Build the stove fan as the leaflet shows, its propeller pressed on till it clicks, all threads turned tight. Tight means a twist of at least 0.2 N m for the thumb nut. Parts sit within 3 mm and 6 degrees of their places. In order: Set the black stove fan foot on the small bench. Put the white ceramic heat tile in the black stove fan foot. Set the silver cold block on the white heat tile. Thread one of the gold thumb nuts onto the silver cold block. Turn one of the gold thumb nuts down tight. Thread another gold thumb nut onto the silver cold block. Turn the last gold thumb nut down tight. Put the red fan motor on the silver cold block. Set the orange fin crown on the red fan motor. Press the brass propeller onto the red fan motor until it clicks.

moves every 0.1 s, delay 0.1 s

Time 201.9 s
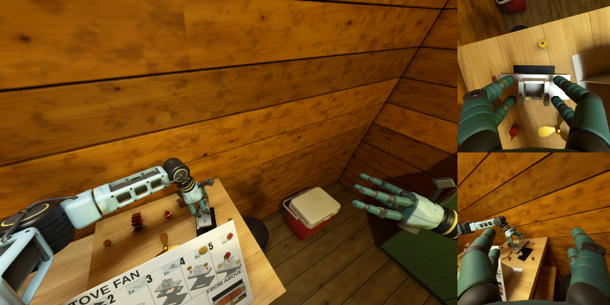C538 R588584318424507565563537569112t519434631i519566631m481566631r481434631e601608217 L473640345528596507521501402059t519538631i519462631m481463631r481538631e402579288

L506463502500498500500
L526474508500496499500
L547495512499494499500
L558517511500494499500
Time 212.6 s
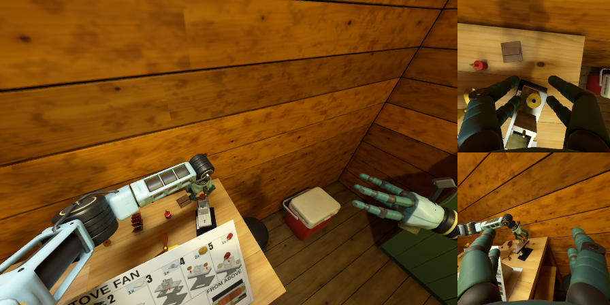C538 R588584318424507565563537569112t519434631i519566631m481566631r481434631e601608217 L469644363484595527585499552042t519529631i519471631m481471631r481529631e422584296

L501484495t500488500i500512500m500512500r500488500
L501482495500499499500t500495498i500507498m500507498r500493498
L497484498496493497500t500486495i500520492m500521492r500479492
L493488503492486494500t500495499i500507498m500507498r500493498
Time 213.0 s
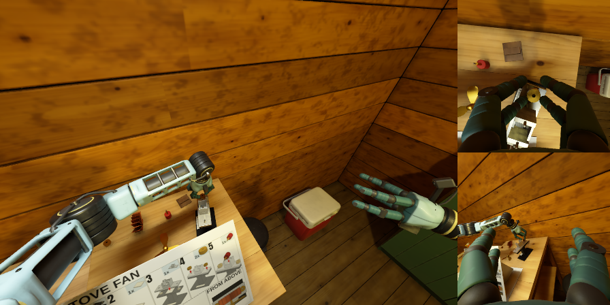C538 R588584318424507565563537569112t519434631i519566631m481566631r481434631e601608217 L469639362485595526584499554011t519514629i519487629m481487629r481513629e421583296

L491494504488480491500t500488495i500517492m500517492r500482492
L493499502487476489500t500506503i500492504m500492504r500508504
L495503499487474487500
L497505498488475486500
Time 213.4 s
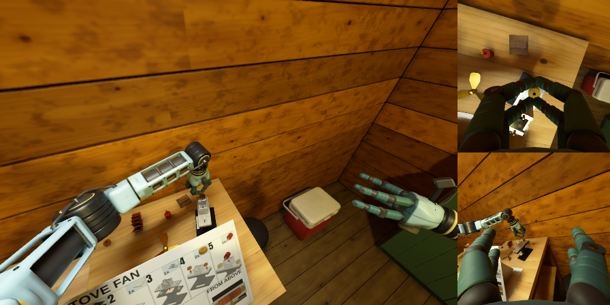C538 R588584318424507565563537569112t519434631i519566631m481566631r481434631e601608217 L467638363490599511571499571002t519510629i519493628m481492628r481508629e424582297

L498504498491482490500
L498502498495490494500
hold
hold
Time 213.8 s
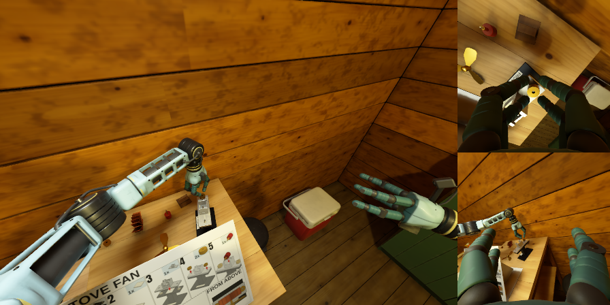C538 R588584318424507565563537569112t519434631i519566631m481566631r481434631e601608217 L467639362501600500555500583013t519515631i519485631m481486631r481514631e425583297

L499500499
hold
Lt500497499i500504499m500505498r500495498
Lt500487494i500518492m500519491r500481491
Lt500495499i500506498m500507498r500493498
Lt500487494i500519490m500519490r500480490
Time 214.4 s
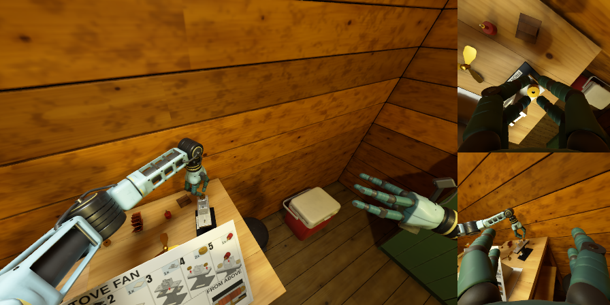C538 R588584318424507565563537569112t519434631i519566631m481566631r481434631e601608217 L467639362501600500555500583000t519508628i519494628m481494628r481506628e425583297

Lt500504502i500497502m500497502r500503502
Lt500502501i500498502m500499501r500501501
Lt500504502i500495503m500496502r500504502
Lt500496499i500504499m500506498r500494498
Lt500488494i500518490m500518490r500481490
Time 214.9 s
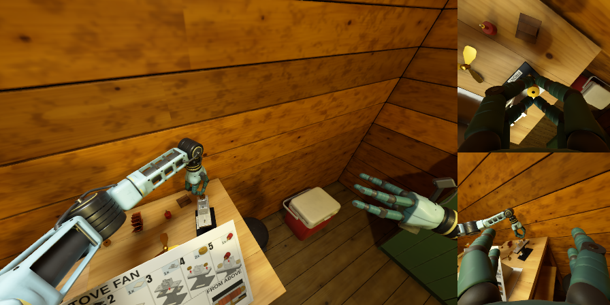C538 R588584318424507565563537569112t519434631i519566631m481566631r481434631e601608217 L467639362501600500555500583002t519510630i519492630m481492630r481508630e425583297

Lt500483491i500525485m500526485r500474485
Lt500504502i500494502m500495502r500505502
Li500493503m500494502r500507502
Lt500512503i500486503m500487502r500513502
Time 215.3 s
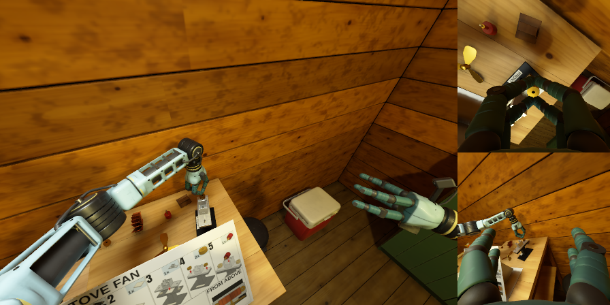C538 R588584318424507565563537569112t519434631i519566631m481566631r481434631e601608217 L467639362501600500555500583000t519509630i519493629m481492630r481508630e425583297

Lt500512501i500486502m500487501r500513501
hold
Li500495500
Lm500498500
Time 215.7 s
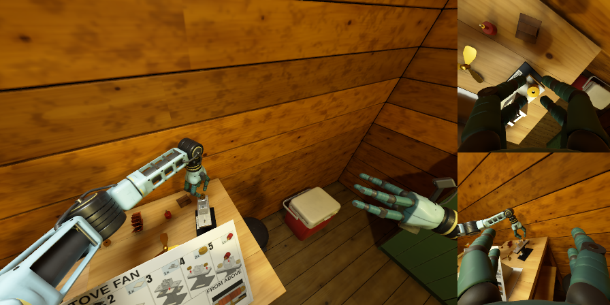C538 R588584318424507565563537569112t519434631i519566631m481566631r481434631e601608217 L467639362501600500555500583025t519521631i519480631m481480631r481520631e425583297

Lt500499500
Lt500499500m500501500
hold
Lr500499500
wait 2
Lt500495500i500505500m500504500r500495500
hold
Lt500497499i500506499m500505499r500495499
Lt500488495i500519492m500519492r500481492
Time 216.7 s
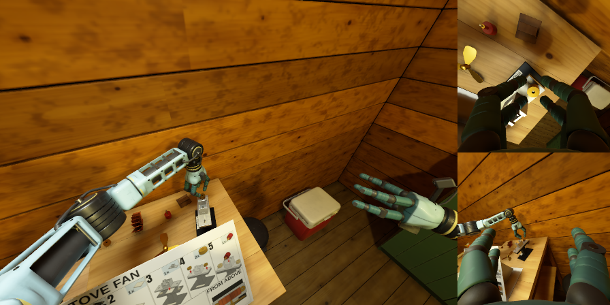C538 R588584318424507565563537569112t519434631i519566631m481566631r481434631e601608217 L467639362501600500555500583016t519516631i519483631m481483631r481516631e425583297

Lt500496499i500506498m500506498r500494498
Lt500490497i500514494m500514494r500486494
Lt500506503i500491504m500492504r500508504
hold
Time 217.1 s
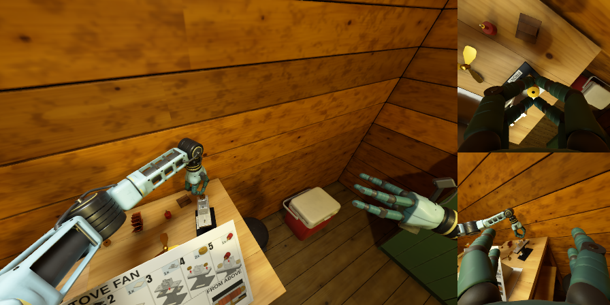C538 R588584318424507565563537569112t519434631i519566631m481566631r481434631e601608217 L467639362501600500555500583000t519508628i519495627m481493627r481506627e425583297

hold
Lt500498500i500502500m500501500r500499500
Lt500487495i500518492m500518492r500482492
Lt500495498i500508497m500508497r500491497
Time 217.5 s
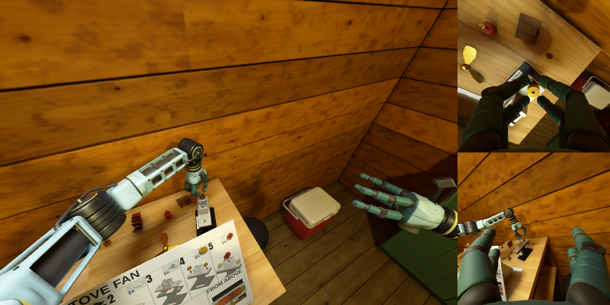C538 R588584318424507565563537569112t519434631i519566631m481566631r481434631e601608217 L467639362501600500555500583008t519513631i519488630m481488630r481512631e425583297

Lt500487494i500520489m500521489r500479489
Lt500502501i500498501m500499501r500501501
hold
Li500497502m500498501r500502501
Lt500503502i500495503m500496502r500505502
Lt500502502r500504502
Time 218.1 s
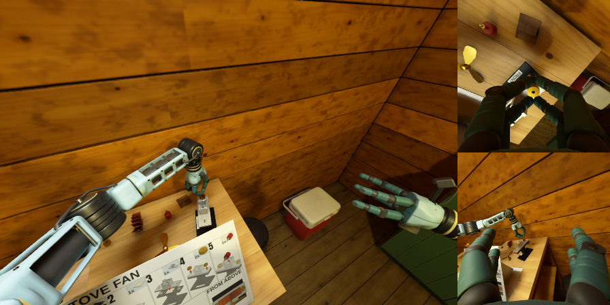C538 R588584318424507565563537569112t519434631i519566631m481566631r481434631e601608217 L467639362501600500555500583000t519509630i519493629m481492629r481507629e425583297

hold
L499500498500498500500
L498503497500486501500
L497506495500472501500
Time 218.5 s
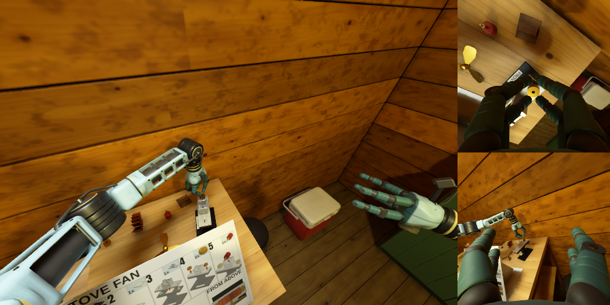C538 R588584318424507565563537569112t519434631i519566631m481566631r481434631e601608217 L467640362500600500549500587006t519511632i519489631m481489631r481511631e425583297

L497509494500463501500
L497510493501463500500
L498509494500472500500
L498508496500485500500
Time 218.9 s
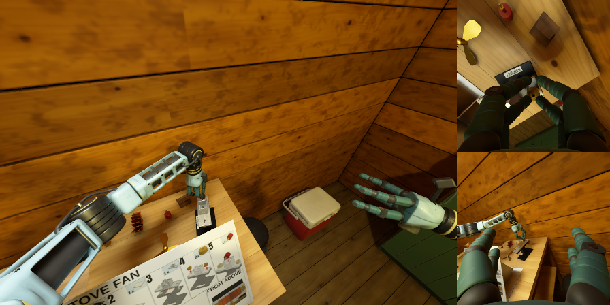C538 R588584318424507565563537569112t519434631i519566631m481566631r481434631e601608217 L466643360500600501515500599006t519511632i519489631m481489631r481511631e425586296

L499506501500515500500
L501506506500544500500
L504506509500565500500
L506506510500574500500
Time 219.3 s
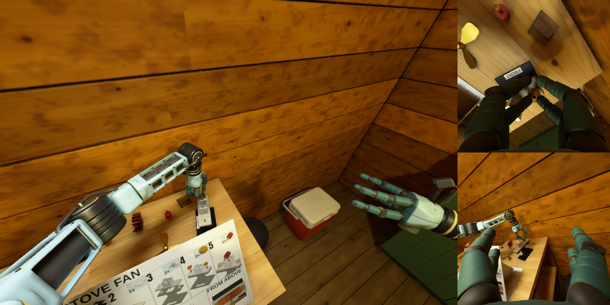C538 R588584319424507565563537569112t519434631i519566631m481566631r481434631e601608218 L467643363500600500546500589006t519511632i519489631m481490630r481512631e426584298

L508506508501576500500m500498502r500498500
L510506506501577500500r500498499
L511506503501577500500e512497503
L511506501501577500500m500498503
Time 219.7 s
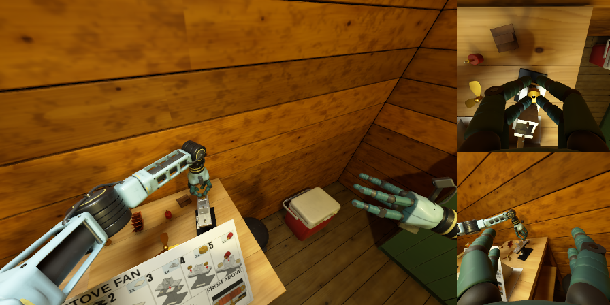C538 R588584319424507565563537569112t519434631i519566631m481566631r481434631e601608218 L470643365500600500597500523006t519511632i519489631m481490630r481512631e430581300

L511506499501577500500
L511505496501577499500r500499500
L510505494501577499500
L508503493500569499500m500497503
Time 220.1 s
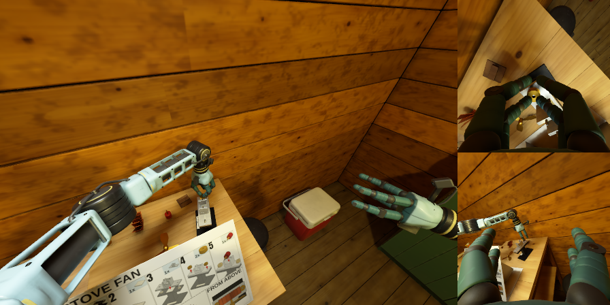C538 R588584319424507565563537569112t519434631i519566631m481566631r481434631e601608218 L473643364499600500580500440006t519511632i519489631m481490631r481511631e432579301

L503500497500528499500
L498496502500481499500
L493496505501445498500
L490496505501430499500m500497501
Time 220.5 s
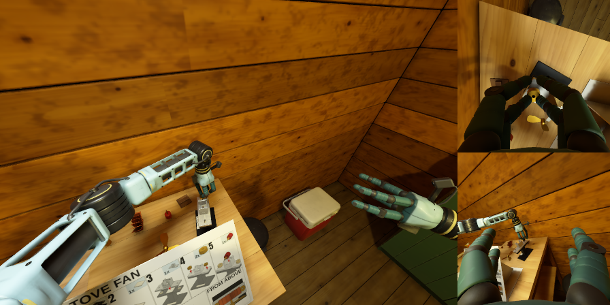C538 R588584318424507565563537569112t519434631i519566631m481566631r481434631e600608217 L474642364500600500578500437006t519511632i519489631m481488633r481511631e431579300

L487498502501426499500m500500499e497508498
L487498500500425500500m500501498
L487499497500424500500
L488500495500424500500m500501499
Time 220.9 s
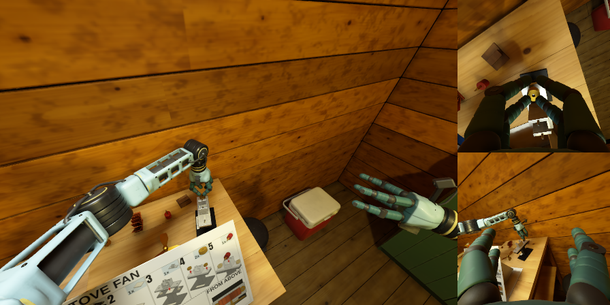C538 R588584318424507565563537569112t519434631i519566631m481566631r481434631e601608217 L470642364500600500598500518006t519511632i519489631m481488632r481511631e429581299

L489500493500424500500
L490501491500424500500
L492504490500425500500
L494508489500433500500
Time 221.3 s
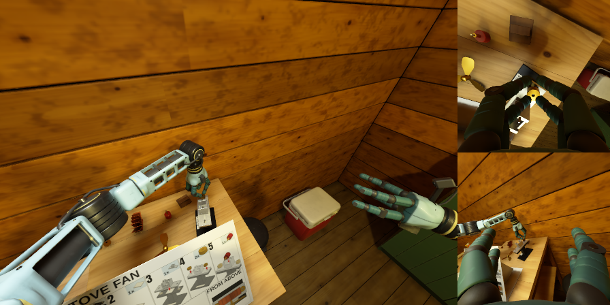C538 R588584318424507565563537569112t519434631i519566631m481566631r481434631e601608217 L467642362500600501549500587006t519511632i519489631m481489631r481511631e426584297

L498508495500473500500
L501507502500519500500r500501500
L504507507500555501500
L506507509500571501500
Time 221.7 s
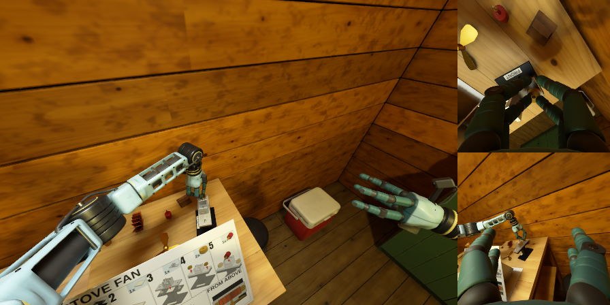C538 R588584319424507565563536569112t519434631i519566631m481566631r481434631e601608218 L467643363500600501546499589006t519511632i519489631m481490630r481511631e426584298

L509506508500576501500
L510506506500577500500m500499501r500500501e514496505
L511506503500577500500
L512506500501577500500
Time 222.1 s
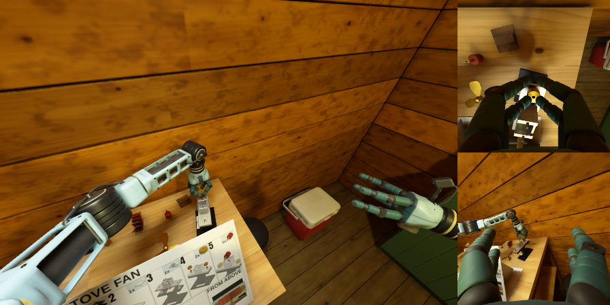C538 R588584319424507565563537569112t519434631i519566631m481566631r481434631e601608218 L470643365500600500599500512006t519511632i519489631m481489630r481510630e430581300

L512506498501577500500
L511506495501577500500m500500502
L509505493500577499500
L508504492500573499500r500502502
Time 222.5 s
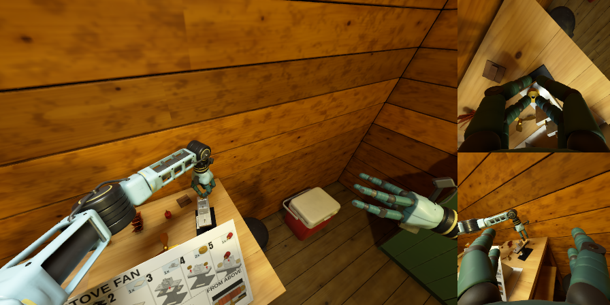C538 R588584319424507565563537569112t519434631i519566631m481566631r481434631e601608218 L474643364500600500573500432006t519511632i519489631m481489631r481510631e432579301

L505504493500553499500
hold
L500505498500511499500
L500505499r500502501
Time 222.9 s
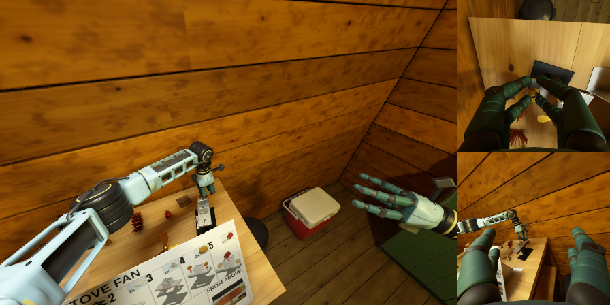C538 R588584319424507565563537569112t519434631i519566631m481566631r481434631e601608218 L475643362499600500545500411006t519511632i519489631m481489632r481510631e431578301

hold
hold
L497500502500477499500
L494496505500452499500m500499500
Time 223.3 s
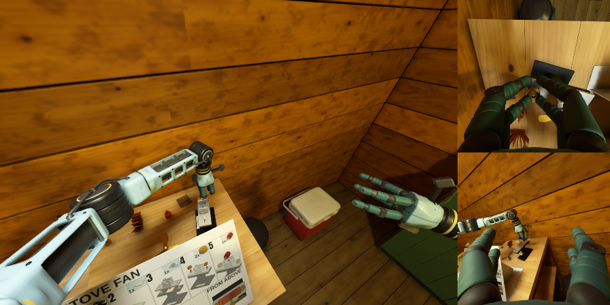C538 R588584319424507565563537569112t519434631i519566631m481566631r481434631e601608218 L475643363500600500549500413006t519511632i519489631m481489632r481511632e431578301

L491495506501433499500r500503500
L489495505501426499500r500500499
L488497502501425500500e498506497
L487498500500425500500e498508496
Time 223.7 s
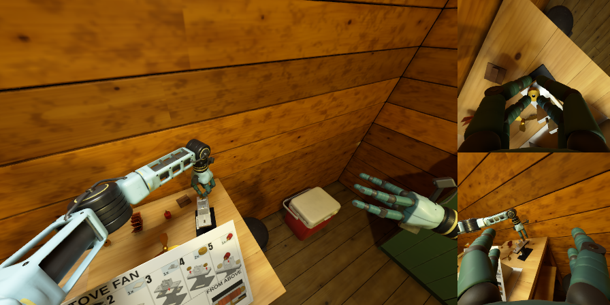C538 R588584318424507565563537569112t519434631i519566631m481566631r481434631e601608217 L472641364500600500599500485006t519511632i519489631m481488632r481512631e430579300

L487499498500425500500m500501500
L488500496500424500500
L489500493500424500500
L490501491500424500500
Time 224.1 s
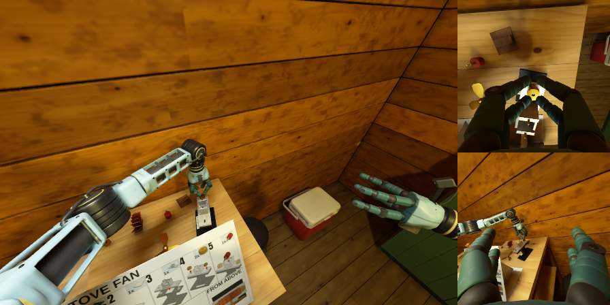C538 R588584318424507565563537569112t519434631i519566631m481566631r481434631e601608217 L468641363500600500582500558006t519511632i519489631m481489632r481511631e427582298

L492504489500424500500
L494508489500432500500
L498508495500473500500
L501507502500520500500
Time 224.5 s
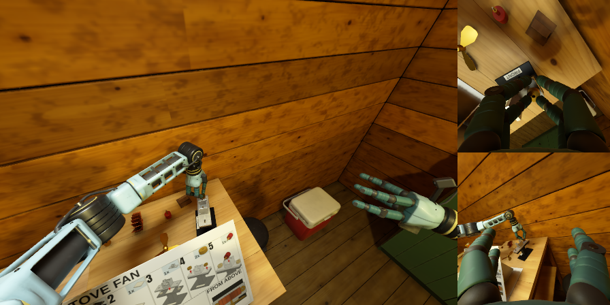C538 R588584318424507565563537569112t519434631i519566631m481566631r481434631e601608217 L466643361500600501521499598006t519511632i519489631m481490631r481512631e425585296

L504506508500556501500m500499500
L506505509500571501500
L508505509500576501500m500498501
L509505506500577500500r500500501e513495505
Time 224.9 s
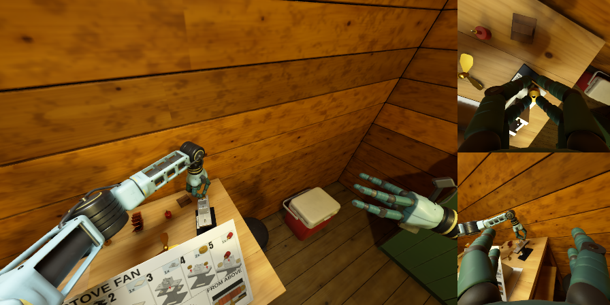C538 R588584319424507565563537569112t519434631i519566631m481566631r481434631e601608218 L469643364500600500585500553006t519511632i519489631m481489630r481510630e428582299

L510505504501577500500e512497503
L511505501501577500500r500501501
L511505498501577500500m500499501
L511505496501577500500r500502501
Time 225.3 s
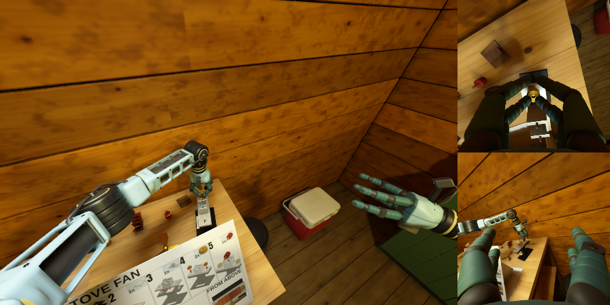C538 R588584319424507565563537569112t519434631i519566631m481566631r481434631e600608218 L472643365500600500598500479006t519511632i519489631m481489631r481510630e431580300

L509504494500577499500
L507502493500569499500
L503498497500528499500r500503502
L498495502500482499500m500499502
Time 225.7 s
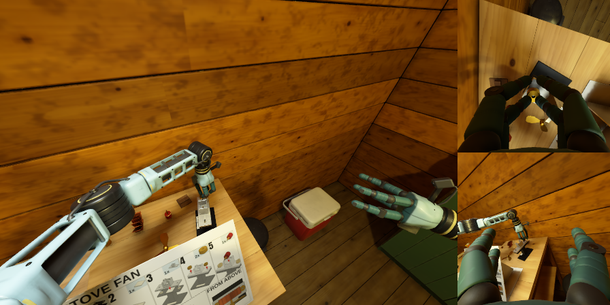C538 R588584319424507565563537569112t519434631i519566631m481566631r481434631e601608217 L475643363500600500561500420006t519511632i519489631m481489631r481511631e431579300

L493494505500445499500
L490495505501430499500m500501500r500501500
L487497502501426500500m500501499r500499499e497506498
L487499500501425500500
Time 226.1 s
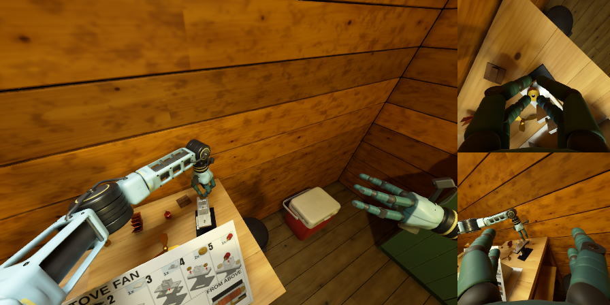C538 R588584318424507565563537569112t519434631i519566631m481566631r481434631e600608217 L472642364501600500597500475006t519511632i519489631m481489632r481512632e430579300

L487499498500424500500
L488500496500424500500
L488500493500424500500
L490500491500425500500
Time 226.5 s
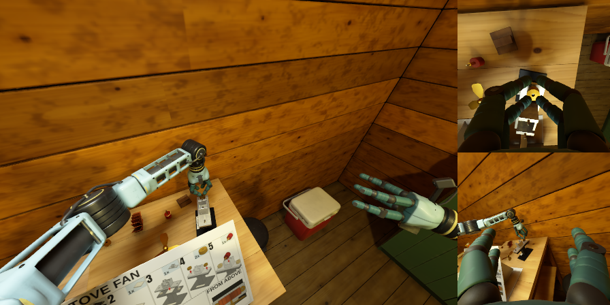C538 R588584318424507565563537569112t519434631i519566631m481566631r481434631e601608217 L468642364500600501582499558006t519511632i519489631m481489631r481511631e427582298

L492504489500424500500
L495508489500432500500e497514492
L498509494499473500500e503509496
L500507502499520500500
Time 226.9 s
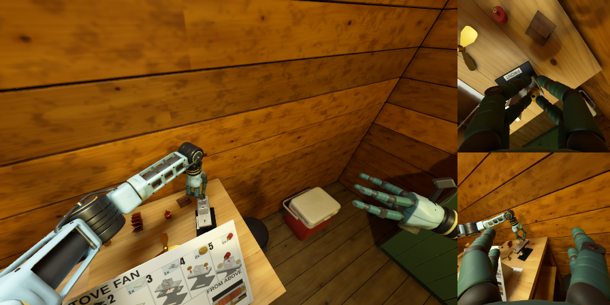C538 R588584318424507565563537569112t519434631i519566631m481566631r481434631e601608217 L467643361500600501524499597006t519511632i519489631m481490631r481511631e425586296

L503506507500556500500
L506505509500571501500
L508505507500576501500
L510505506500577501500m500499501
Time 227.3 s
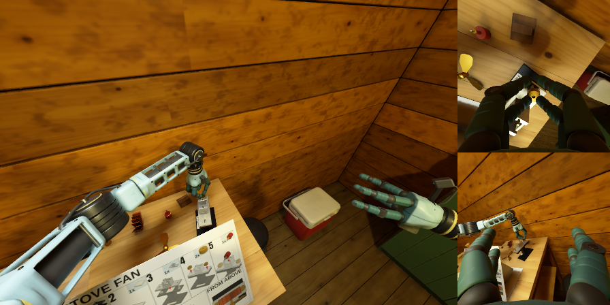C538 R588584319424507565563537569112t519434631i519566631m481566631r481434631e601608218 L468643364500600500579500562006t519511632i519489631m481489630r481511631e428582299

L510505503500577500500
L511505501501577500500
L511505498501577499500r500500501
L510505495501577499500
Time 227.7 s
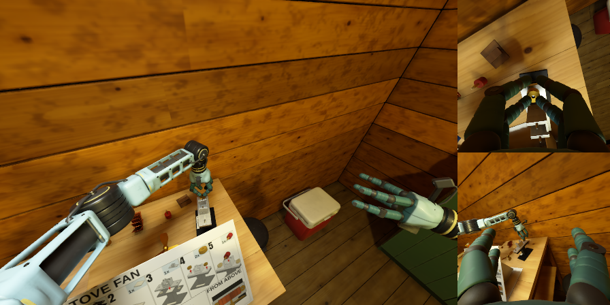C538 R588584319424507565563537569112t519434631i519566631m481566631r481434631e600608218 L472643365500600500598500479006t519511632i519489631m481489631r481511631e431579301

L509504493500577499500
L508503492500573499500m500500501r500501501
L505503494500553499500e499502499
L502503496
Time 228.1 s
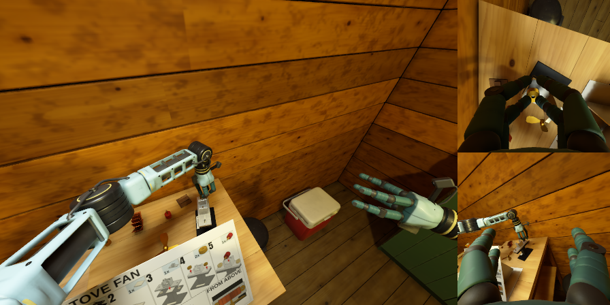C538 R588584319424507565563537569112t519434631i519566631m481566631r481434631e601608217 L475643363500600500553500415006t519511632i519489631m481489631r481511631e431578301

hold
L500503499r500501501
hold
hold
L497499502501477500500
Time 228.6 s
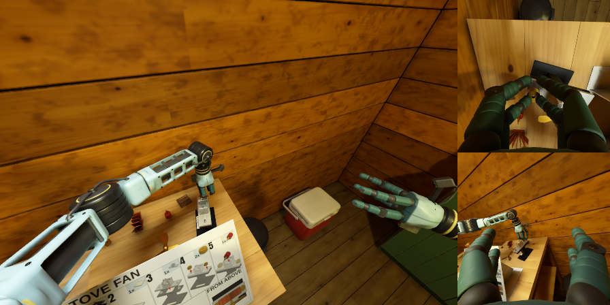C538 R588584319424507565563537569112t519434631i519566631m481566631r481434631e601608217 L475643362500600499545499411006t519511632i519489631m481489631r481511631e431579301

L495495505501453500500
L491494507501433500500m500499501
L490495506500427499500r500501500
L488498503500425500500m500500499
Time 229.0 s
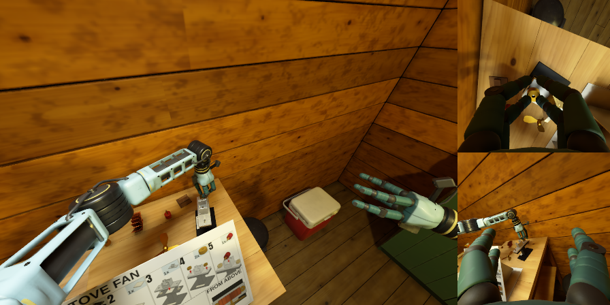C538 R588584318424507565563537569112t519434631i519566631m481566631r481434631e600608217 L473642364500600500584500445006t519511632i519489631m481488632r481511632e430579300

L487499500500424500500m500501499r500500499
L487499497500424500500
L487499496501424500500e492510494
L488500493500425500500
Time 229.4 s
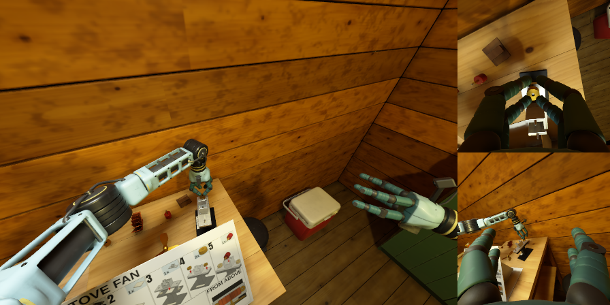C538 R588584318424507565563537569112t519434631i519566631m481566631r481434631e601608217 L470641364500600500596500529006t519511632i519489631m481489631r481511631e428580299

L490501491500425500500
L492505489500424500500
L495508489500432500500
L498508495500473500500
